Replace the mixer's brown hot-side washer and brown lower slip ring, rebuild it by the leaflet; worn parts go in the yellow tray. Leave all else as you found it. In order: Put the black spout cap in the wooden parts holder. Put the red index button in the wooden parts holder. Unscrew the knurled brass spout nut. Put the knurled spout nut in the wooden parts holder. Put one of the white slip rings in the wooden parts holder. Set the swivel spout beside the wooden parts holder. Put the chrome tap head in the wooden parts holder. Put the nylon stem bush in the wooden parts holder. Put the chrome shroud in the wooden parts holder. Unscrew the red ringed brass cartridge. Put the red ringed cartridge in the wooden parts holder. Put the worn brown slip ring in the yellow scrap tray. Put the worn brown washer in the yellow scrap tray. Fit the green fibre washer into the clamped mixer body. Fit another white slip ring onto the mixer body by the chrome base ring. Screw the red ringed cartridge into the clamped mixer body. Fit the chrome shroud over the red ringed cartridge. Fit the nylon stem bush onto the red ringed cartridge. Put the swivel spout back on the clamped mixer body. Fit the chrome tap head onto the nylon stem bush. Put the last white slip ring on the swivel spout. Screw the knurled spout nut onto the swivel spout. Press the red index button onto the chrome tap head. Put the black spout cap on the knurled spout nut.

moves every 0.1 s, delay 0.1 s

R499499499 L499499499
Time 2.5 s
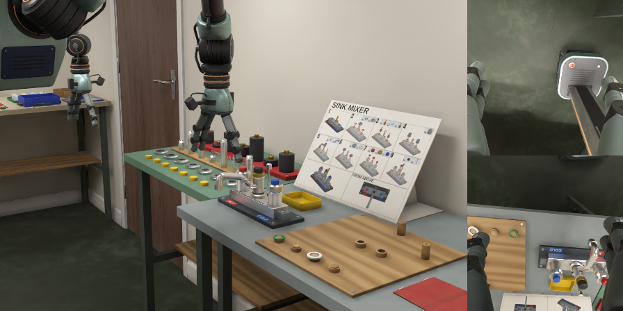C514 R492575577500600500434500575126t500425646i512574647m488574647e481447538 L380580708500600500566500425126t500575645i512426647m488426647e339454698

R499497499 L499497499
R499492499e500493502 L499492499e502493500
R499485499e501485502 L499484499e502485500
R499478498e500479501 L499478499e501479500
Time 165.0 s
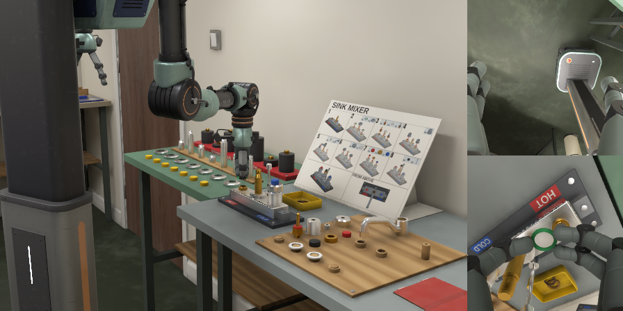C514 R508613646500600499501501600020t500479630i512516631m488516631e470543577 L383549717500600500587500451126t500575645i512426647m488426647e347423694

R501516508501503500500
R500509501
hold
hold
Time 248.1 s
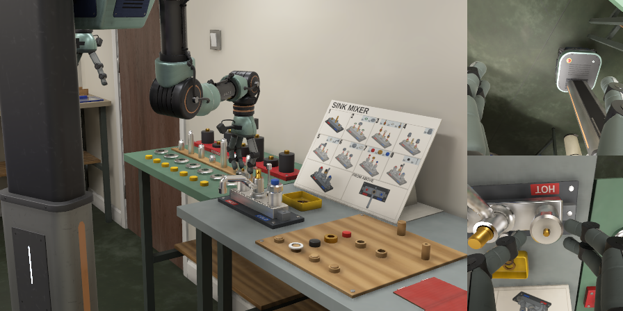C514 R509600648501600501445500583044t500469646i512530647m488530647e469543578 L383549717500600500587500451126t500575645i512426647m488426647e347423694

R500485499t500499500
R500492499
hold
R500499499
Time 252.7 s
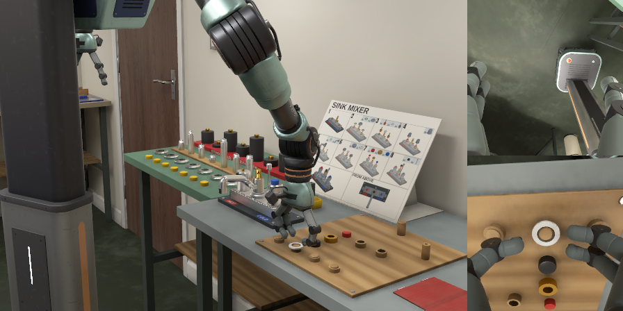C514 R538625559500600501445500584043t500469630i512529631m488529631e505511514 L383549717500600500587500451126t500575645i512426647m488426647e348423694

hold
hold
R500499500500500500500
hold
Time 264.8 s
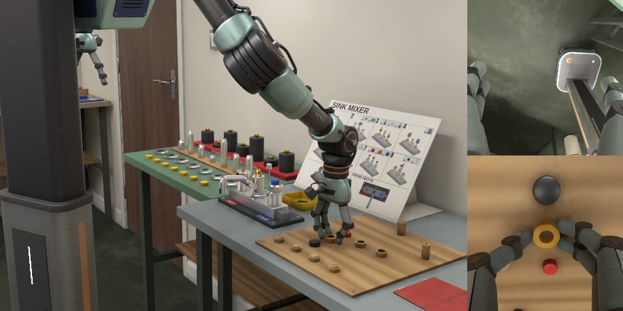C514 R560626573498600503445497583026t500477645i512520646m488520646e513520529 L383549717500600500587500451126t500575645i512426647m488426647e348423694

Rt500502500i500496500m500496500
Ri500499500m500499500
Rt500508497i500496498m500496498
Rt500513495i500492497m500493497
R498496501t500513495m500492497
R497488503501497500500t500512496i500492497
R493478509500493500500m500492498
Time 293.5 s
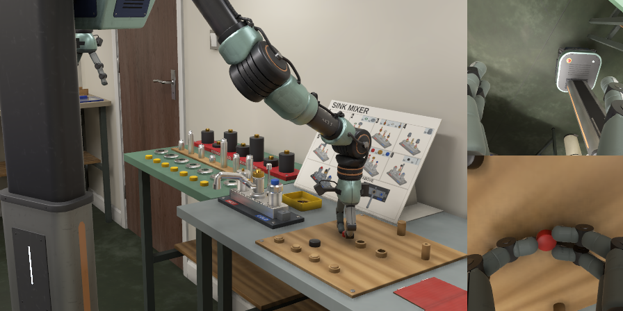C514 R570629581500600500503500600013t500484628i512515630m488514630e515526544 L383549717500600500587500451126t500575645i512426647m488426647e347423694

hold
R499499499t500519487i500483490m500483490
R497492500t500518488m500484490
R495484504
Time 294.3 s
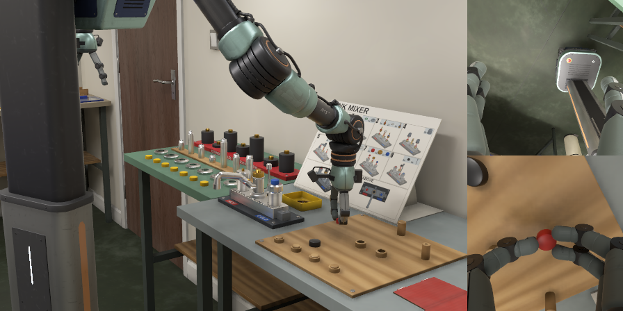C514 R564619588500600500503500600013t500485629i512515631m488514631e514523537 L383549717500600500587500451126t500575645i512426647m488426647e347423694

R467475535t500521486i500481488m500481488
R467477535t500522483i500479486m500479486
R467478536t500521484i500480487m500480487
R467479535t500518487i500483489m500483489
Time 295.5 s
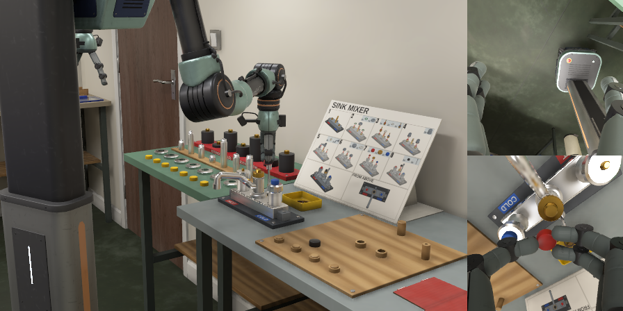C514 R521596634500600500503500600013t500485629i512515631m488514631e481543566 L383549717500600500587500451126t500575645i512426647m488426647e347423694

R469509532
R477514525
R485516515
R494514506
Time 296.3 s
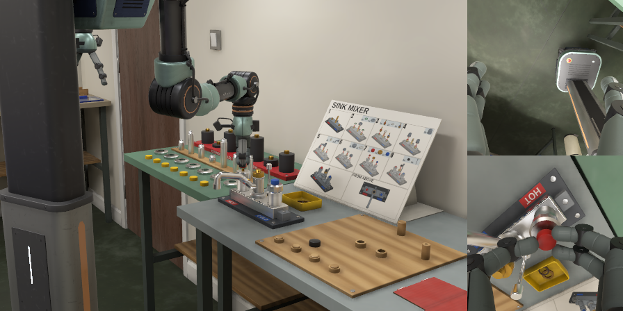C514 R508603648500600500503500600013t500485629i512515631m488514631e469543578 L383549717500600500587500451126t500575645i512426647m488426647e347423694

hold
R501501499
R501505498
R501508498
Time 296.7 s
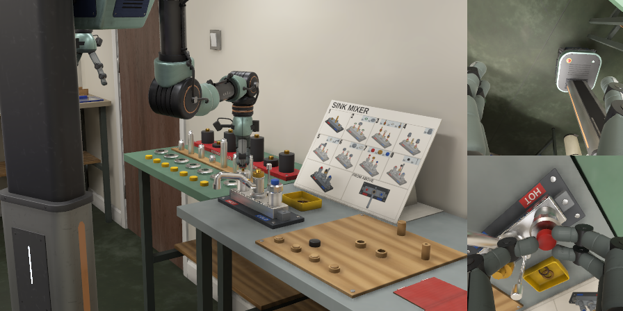C514 R508604648500600500503500600013t500485629i512515631m488514631e469543578 L383549717500600500587500451126t500575645i512426647m488426647e347423694

R501510498
R501510499
R500512498t500517489i500483490m500484490
R500515498t500520487i500482490m500482490
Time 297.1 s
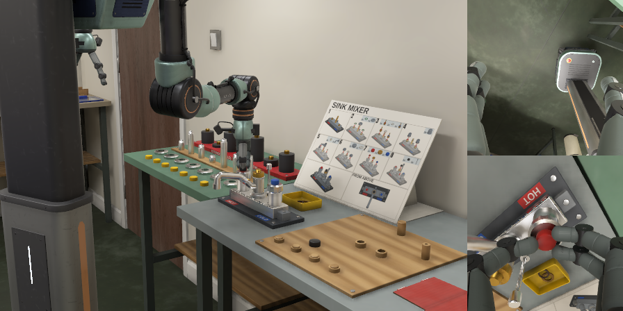C514 R508606648500600501503499600013t500484629i512514630m488514630e470543578 L382549716500600500587500451126t500575645i512426647m488426647e348423694

Rt500522484i500481489m500481489
Rt500524484i500480489m500481489
hold
hold
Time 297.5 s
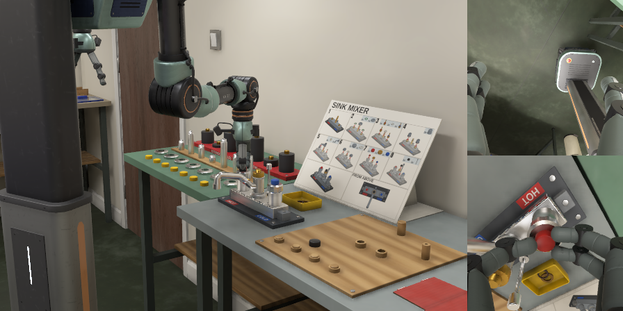C514 R508606648501600501503498600013t500483628i512514629m488514629e470543579 L382549716500600500587500451126t500575645i512426647m488426647e348423694

R501509497
R501504497
R500500498
R500497498
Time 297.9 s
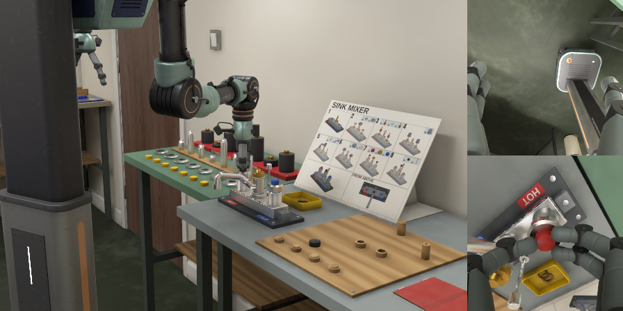C514 R508606648500600501503499600013t500484629i512514630m488514630e470543578 L382549717500600500587500451126t500575645i512426647m488426647e348423694

R500497498
Rt500523482i500480487m500480487
hold
hold
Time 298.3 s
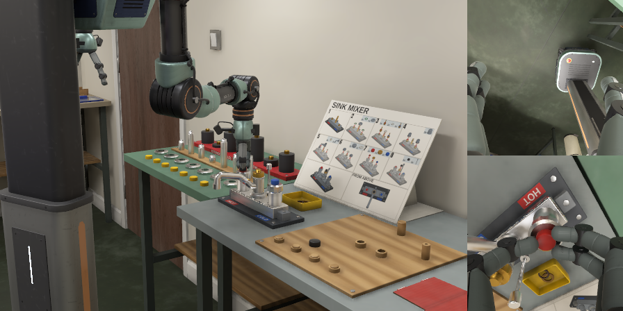C514 R508606648500600501503499600013t500484629i512514630m488514631e469543578 L383549717500600500587500451126t500575645i512426647m488426647e347423694

Rt500518487i500484490m500484490
R501499499t500507496i500494497m500494497
Rt500499500i500501500m500501500
Rt500498500i500502500m500502500
Rt500496500i500504500m500504500
R500499499t500496500i500505500m500505500
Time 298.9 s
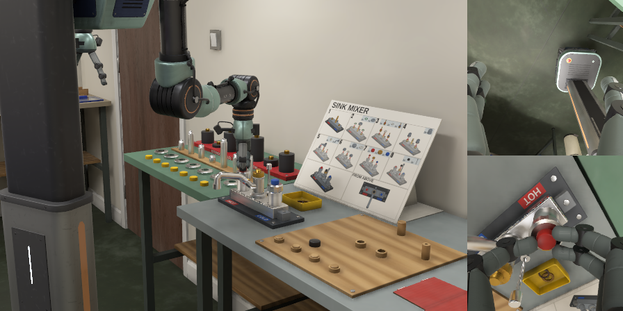C514 R508606648500600500503500600016t500483630i512516631m488515631e470543578 L383549717500600500587500451126t500575645i512426647m488426647e347423694

R500492498499499500500t500490500i500509500m500509500
R500484496t500493500i500507500
R505480488500497500500
R510480477500494500500
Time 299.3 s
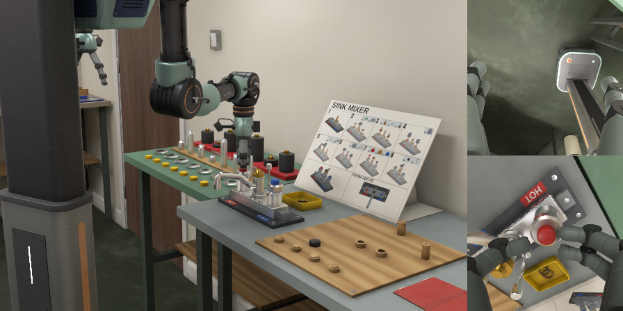C514 R509602647500600500502500600032t500474629i512524631m488523631e470543577 L383549717500600500587500451126t500575645i512426647m488426647e347423694

R517483464500492500500
R522488455500492500500
R525495451500491501500
R525502450500490501500
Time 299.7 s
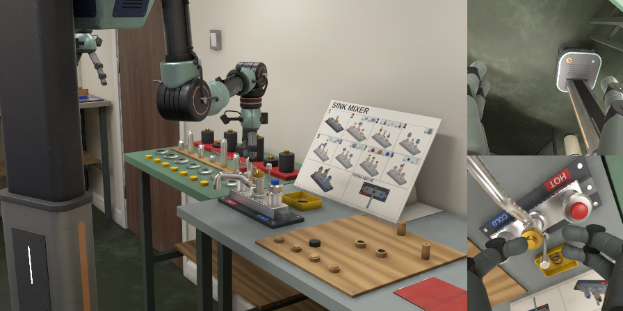C514 R516595632501600500491500600034t500474629i512525631m488525631e481543559 L383549717500600500587500451126t500575645i512426647m488426647e347423694

R524507452500491500500
R523510453500491500500
R523512453500490500500
R523514453500490500500
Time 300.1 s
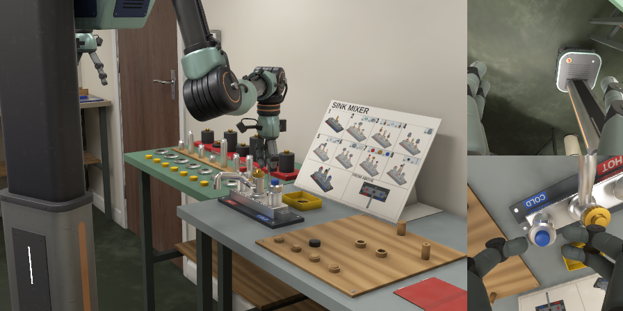C514 R527599612500600500477500597034t500474629i512525631m488525631e497532537 L383549717500600500587500451126t500575645i512426647m488426647e347423694

R523516452500491500500
R523517453500491500500
R523518454500491500500
R522518455500491500500
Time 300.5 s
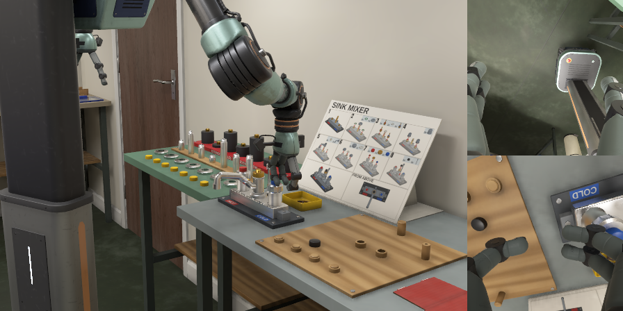C514 R537606593500600500463500593034t500474629i512525631m488525631e509518523 L383549717500600500587500451126t500575645i512426647m488426647e347423694

R522520454500490500500
R520521457500491500500
R518522461500492500500
R515521469500493500500
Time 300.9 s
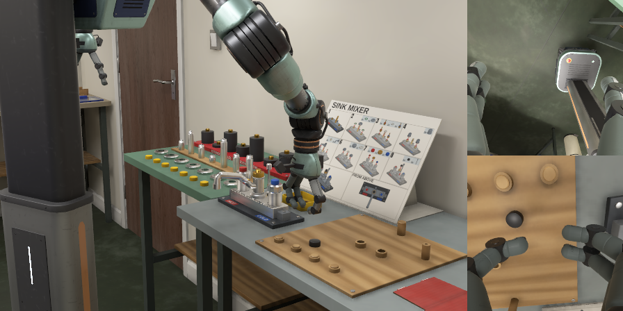C514 R546615574500600500451500587034t500474629i512525631m488525631e513510518 L383549717500600500587500451126t500575645i512426647m488426647e348423694

R509518480500495499500
R504514490500496499500
R500508496
hold
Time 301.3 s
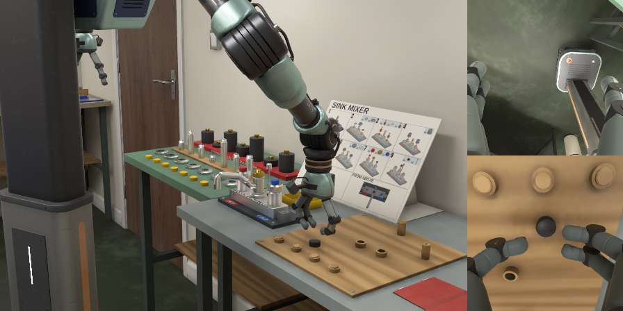C514 R550622567500600500445500583034t500474629i512525631m488525631e511513520 L383549717500600500587500451126t500575645i512426647m488426647e348423694

hold
hold
hold
R499506499
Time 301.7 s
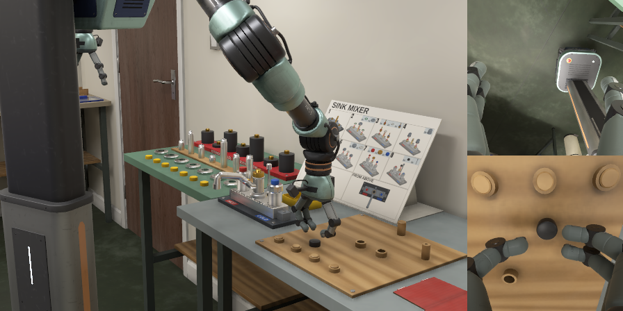C514 R550623567500600500445500583034t500474629i512525631m488525631e511513520 L383549717500600500587500451126t500575645i512426647m488426647e348423694

R499513500
R498515500
R499511500
R499506499
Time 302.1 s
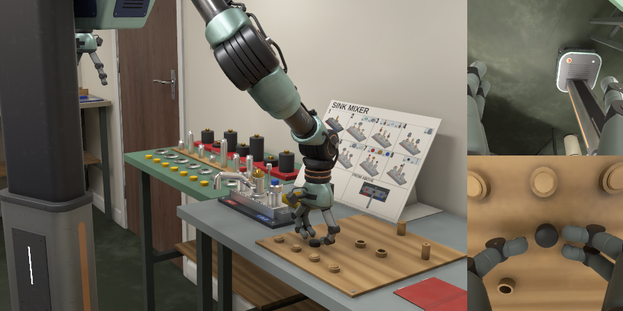C514 R550628567500600500445500584034t500474629i512525631m488525631e508518523 L383549717500600500587500451126t500575645i512426647m488426647e348423694

hold
hold
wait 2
R499500499t500506500i500495500m500495500
hold
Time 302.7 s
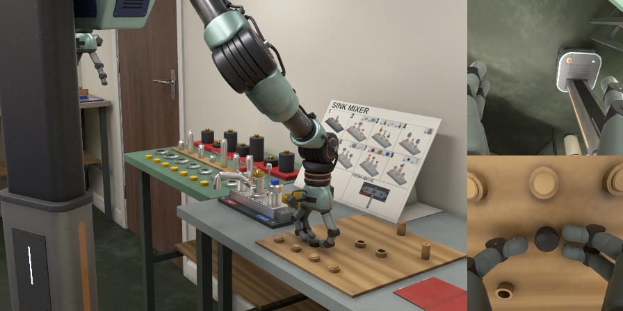C514 R549629567500600500445500583032t500475629i512524631m488524631e507519523 L383549717500600500587500451126t500575645i512426647m488426647e348423694

R499500500t500505500i500495500m500495500
Rt500503500i500495500m500495500
Ri500495500m500495500
Rt500502500i500495500m500495500
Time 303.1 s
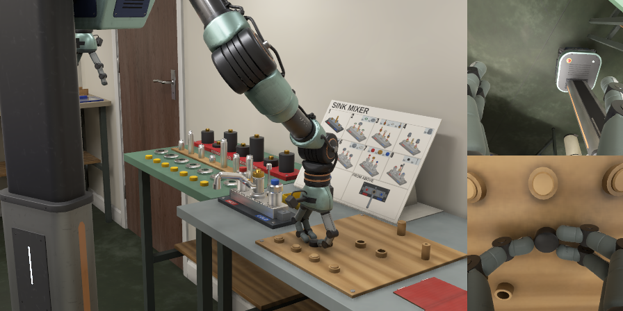C514 R549629567500600500445500583021t500480630i512518631m488518631e507519523 L383549717500600500587500451126t500575645i512426647m488426647e348423694

Rt500502498i500497498m500497498
Rt500512492i500490494m500490494
Rt500521486i500483489m500483489
Rt500522485i500480488m500481488
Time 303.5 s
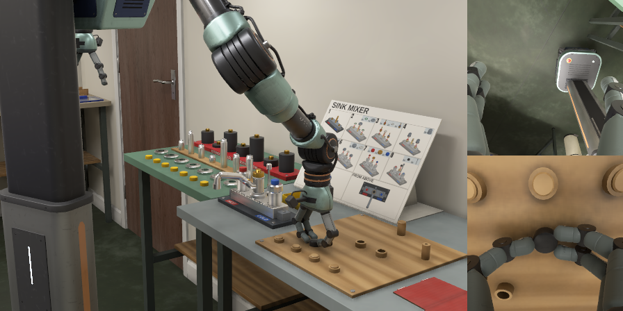C514 R549629567500600500445500584019t500481628i512517631m488516630e507519523 L383549717500600500587500451126t500575645i512426647m488426647e348423694

Rt500523485i500478487m500479488
R499498500
R498491502t500523484
R496483505m500479487
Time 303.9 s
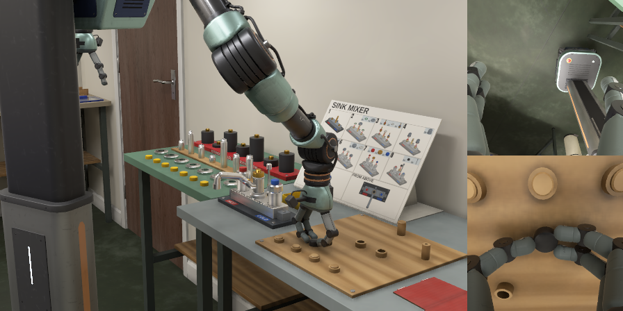C514 R549628567500600500445500584018t500481629i512517631m488516631e508518522 L383549717500600500587500451126t500575645i512426647m488426647e348423694

R492475516
R487471528
R482470537
R480471541
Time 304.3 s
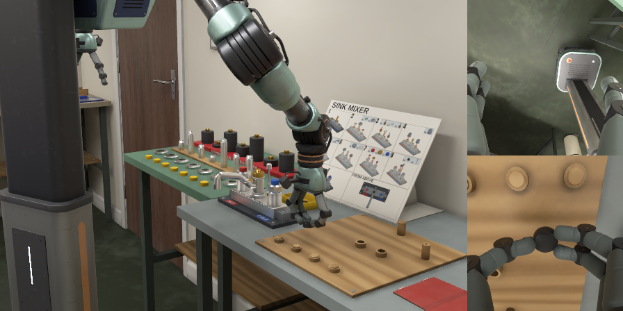C514 R544616578500600500445500583018t500481629i512517631m488516631e510515520 L383549717500600500587500451126t500575645i512426647m488426647e348423694

R479473543
R479474545
R479476544
R478478545
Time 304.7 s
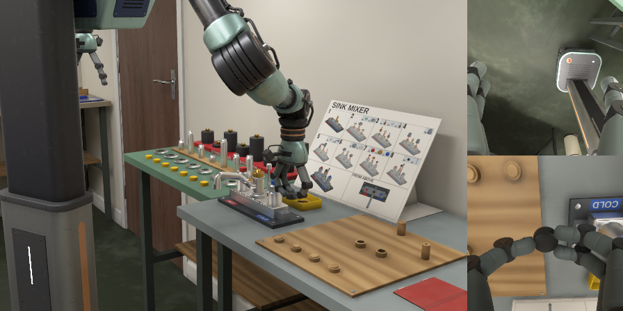C514 R535606597500600500445500584018t500481629i512517631m488516631e505523527 L383549717500600500587500451126t500575645i512426647m488426647e348423694

R478480545
R478481546
R477483547
R477486546
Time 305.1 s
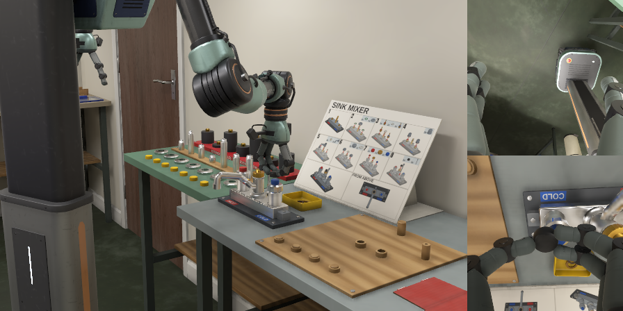C514 R526598617500600500445500584018t500481629i512517631m488516631e493537544 L383549717500600500587500451126t500575645i512426647m488426647e348423694

R480492541
R483499535
R489506522
R494510510
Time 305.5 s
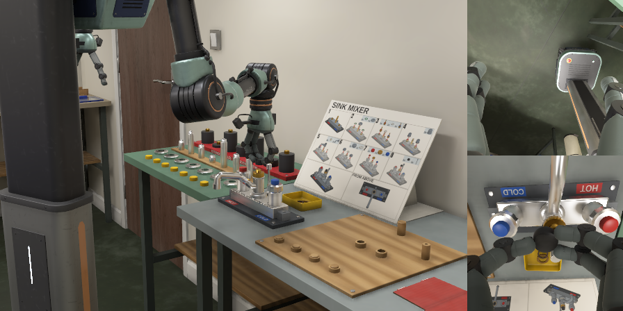C514 R519597632500600500445500584018t500481629i512517631m488516631e482543561 L383549717500600500587500451126t500575645i512426647m488426647e347423694

R498507502
hold
R501500499t500523484i500478485m500479486
hold
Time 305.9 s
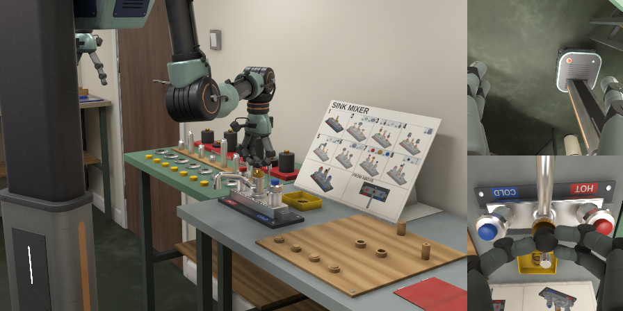C514 R518599633500600500445500583018t500481629i512517631m488516631e480543563 L383549717500600500587500451126t500575645i512426647m488426647e347423694

hold
R501499499
R502500498
R501504498
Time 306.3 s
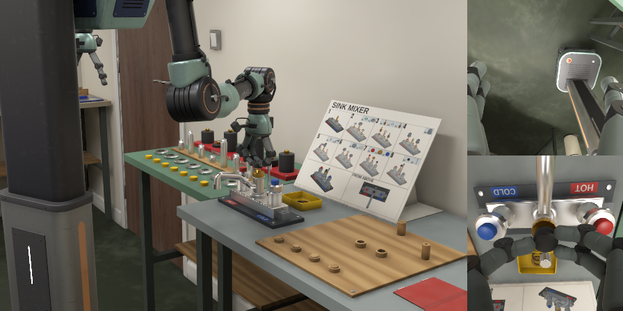C514 R519599633500600500445500583018t500481629i512517631m488516631e481543562 L383549717500600500587500451126t500575645i512426647m488426647e347423694

R500508498
R500510499
R500511499
R500511499
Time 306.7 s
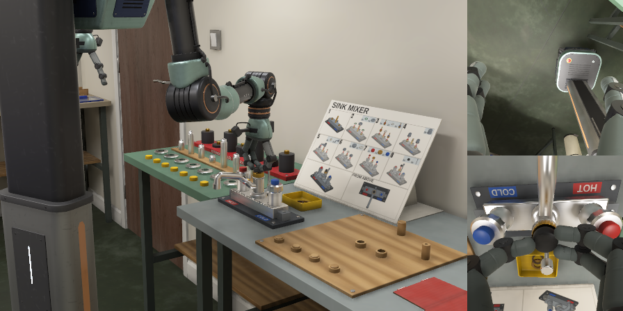C514 R519602633500600500445500583018t500481629i512517631m488516630e480543563 L383549717500600500587500451126t500575645i512426647m488426647e347423694

R500514499
Ri500479488m500480488
hold
R501513498
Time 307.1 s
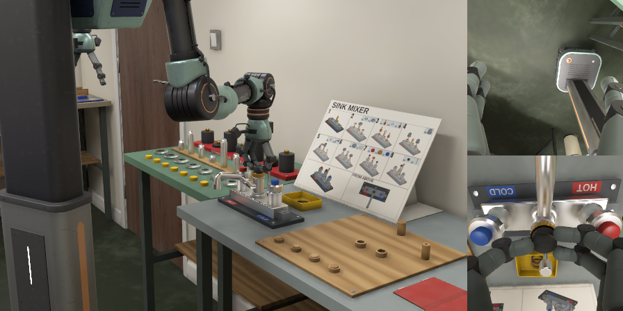C514 R519603633501600501445500583019t500480628i512516629m488515629e481543563 L382549716500600500587500451126t500575645i512426647m488426647e348423694

hold
R501512498
R501509498
R501504498
R501501498
R501498498
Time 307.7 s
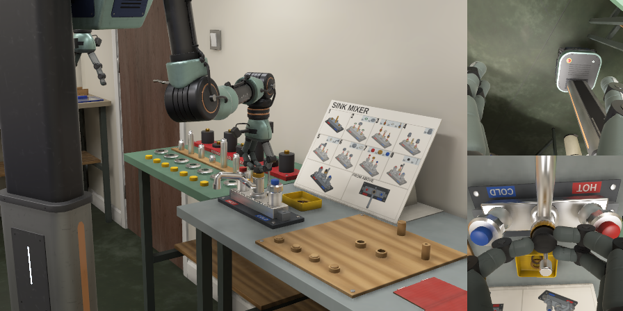C514 R519602633500600500445500583019t500480628i512516630m488515630e481543563 L382549717500600500587500451126t500575645i512426647m488426647e348423694

hold
R500498498
hold
R500498499
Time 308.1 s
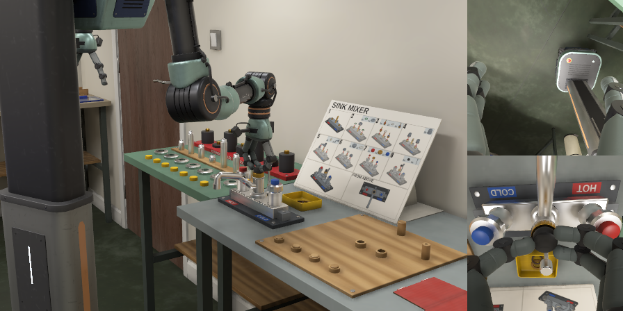C514 R519602633500600500445500583018t500481629i512517631m488516630e481543562 L383549717500600500587500451126t500575645i512426647m488426647e347423694

Rt500519488i500483491m500484491
Rt500507496i500494497m500494497
Rt500499500i500501500m500501500
Rt500498500i500502500m500502500
Rt500496500i500503500m500503500
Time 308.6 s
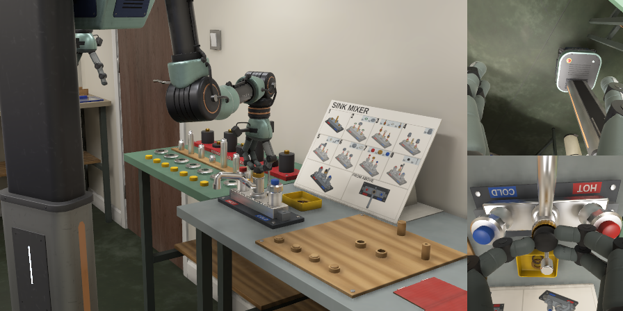C514 R519602632500600500445500583021t500479629i512518631m488517631e480543562 L383549717500600500587500451126t500575645i512426647m488426647e347423694

Rt500496500i500504500m500504500
Rt500495500i500506500m500506500
Rt500497500i500504499
Rt500499500
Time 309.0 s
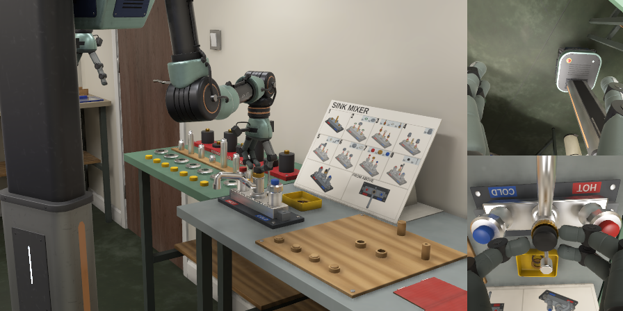C514 R519602633500600500445500583031t500475629i512523631m488522631e480543563 L383549717500600500587500451126t500575645i512426647m488426647e347423694

hold
R500499499
R500493499
R500484499
R500475498
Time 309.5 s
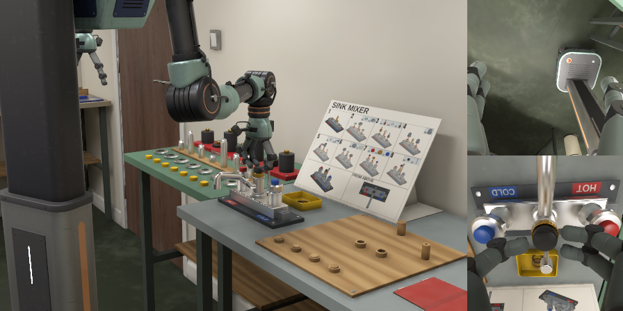C514 R519600633500600500445500584032t500475629i512524630m488524631e481543562 L383549717500600500587500451126t500575645i512426647m488426647e347423694

R500469498
R500469499
R499472499
R499478499
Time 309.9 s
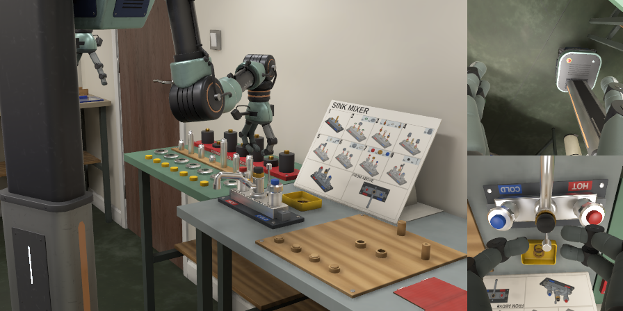C514 R519588633500600500445500583032t500475629i512524630m488524631e483543562 L383549717500600500587500451126t500575645i512426647m488426647e347423694

R500485498
R500492498
R500497499
hold
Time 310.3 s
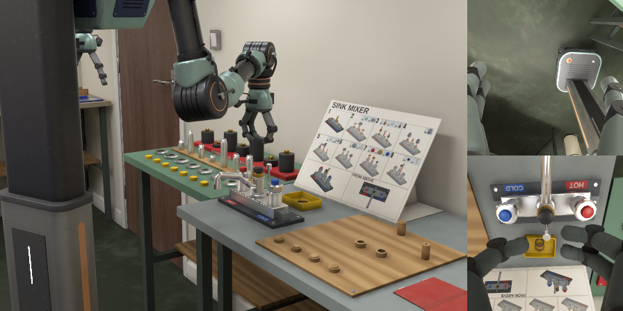C514 R519582632500600500445500583032t500475629i512524630m488524631e484542563 L383549717500600500587500451126t500575645i512426647m488426647e347423694

hold
hold
hold
hold
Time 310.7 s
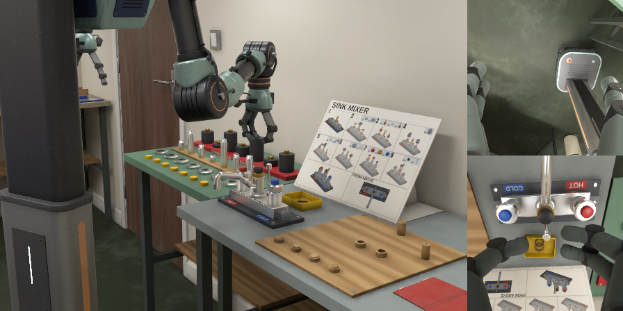C514 R519582632500600500445500583032t500475629i512524630m488524631e484543563 L383549717500600500587500451126t500575645i512426647m488426647e347423694

hold
hold
hold
hold
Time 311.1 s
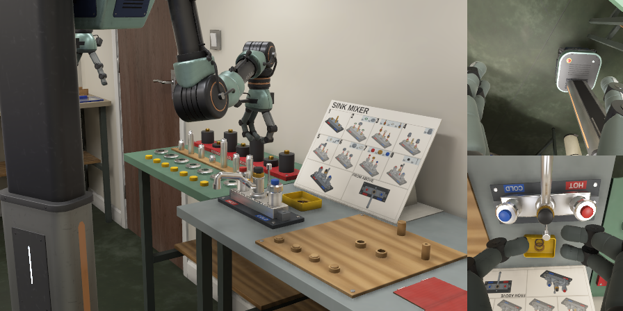C514 R519582632500600500445500583032t500475629i512524630m488524631e484543563 L383549717500600500587500451126t500575645i512426647m488426647e347423694

done
